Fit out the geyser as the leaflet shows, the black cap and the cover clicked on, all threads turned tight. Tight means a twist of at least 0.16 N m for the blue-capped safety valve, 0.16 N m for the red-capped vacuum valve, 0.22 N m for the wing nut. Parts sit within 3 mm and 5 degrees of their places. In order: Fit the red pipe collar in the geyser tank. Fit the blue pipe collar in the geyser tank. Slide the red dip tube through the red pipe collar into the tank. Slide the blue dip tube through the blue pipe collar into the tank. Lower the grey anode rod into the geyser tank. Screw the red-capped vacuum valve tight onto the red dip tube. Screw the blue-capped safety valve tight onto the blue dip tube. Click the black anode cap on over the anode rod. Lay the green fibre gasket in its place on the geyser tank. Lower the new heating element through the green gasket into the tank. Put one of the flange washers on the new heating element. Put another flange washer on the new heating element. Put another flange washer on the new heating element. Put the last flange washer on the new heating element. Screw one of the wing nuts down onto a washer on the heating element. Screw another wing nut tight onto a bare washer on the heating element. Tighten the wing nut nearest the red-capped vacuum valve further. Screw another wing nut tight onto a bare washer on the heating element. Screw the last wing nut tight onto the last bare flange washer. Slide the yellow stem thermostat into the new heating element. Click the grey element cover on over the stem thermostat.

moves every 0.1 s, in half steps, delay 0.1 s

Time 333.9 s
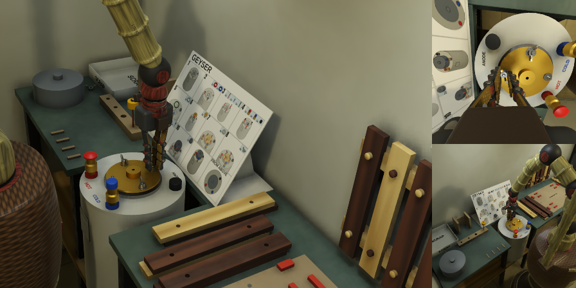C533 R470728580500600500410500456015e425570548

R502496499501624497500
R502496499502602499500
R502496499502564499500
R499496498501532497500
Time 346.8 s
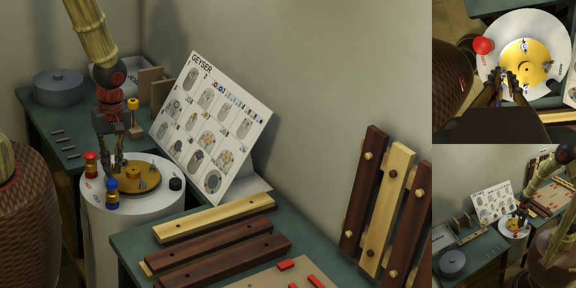C533 R445724564500600500591500542014e407561537

R501502497
R501506497
R500508496
R498504497
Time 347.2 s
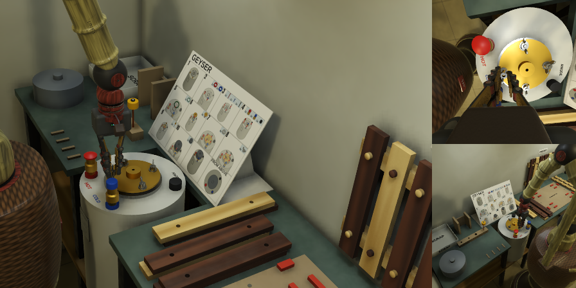C533 R445725564500600500591500542014e408562538

R498502497
R498502497
R499504498
R499506498
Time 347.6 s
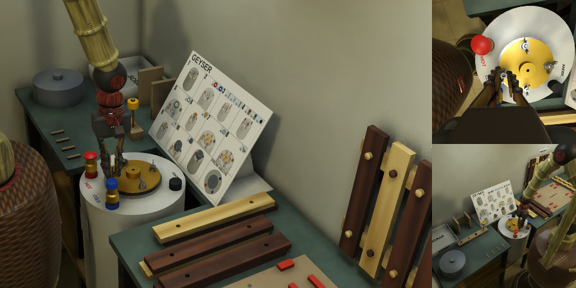C533 R445727564500600500591500542014e409562538

R499506498
R499506498
R501504497
R500502496502508499500
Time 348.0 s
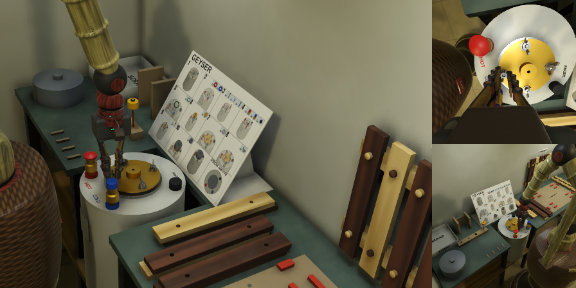C533 R445728564500600500591500542015e410563539

R499500498502548499500
R499500498500592500500
R499500498500614500500
R499500498500620500500
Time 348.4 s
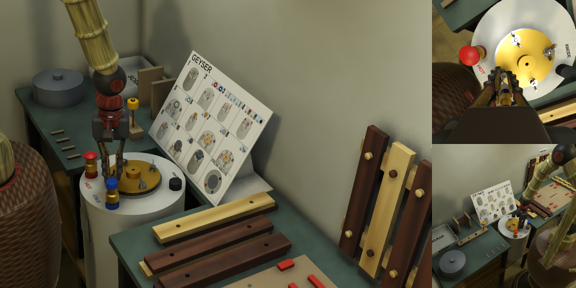C533 R445728564501600500599499490014e410564539

R499500498500620500500
R499500498500620500500
R499500498502620499500
R499500498502620499500
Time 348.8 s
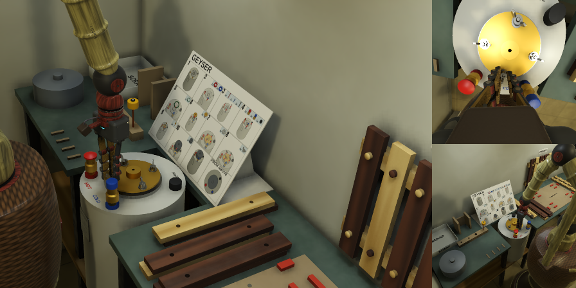C533 R445728564500600500565499424014e410564539

R499500498502620499500
R500500500500620500500
R500500500500620500500
R500500500502620499500
